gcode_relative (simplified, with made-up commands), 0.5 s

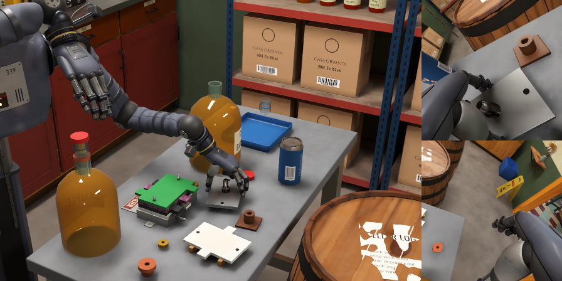R 494 34 459, 0 0 -100, 100 0 0, 96, tips 15 -12 123, 21 106 124, 4 106 125, -13 107 122, -28 104 102. L 470 473 30, 1 0 -100, -80 -60 -1, 91, tips 15 5 124, 24 -101 126, 6 -101 125, -10 -43 55, -22 -42 51. Camera 1517 -562 987, -65 60 -47, 68 73 0

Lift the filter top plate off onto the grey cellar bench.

T2 G91 G1 X-0.4 Y0.2 Z-14.1 A0.0 B0.0 C0.0 S75.8
T2 M100 (thumb) -0.4 6.1 0.7
T2 M100 (index) 0.5 -3.1 -0.3
T2 M100 (middle) 0.1 -2.6 0.6
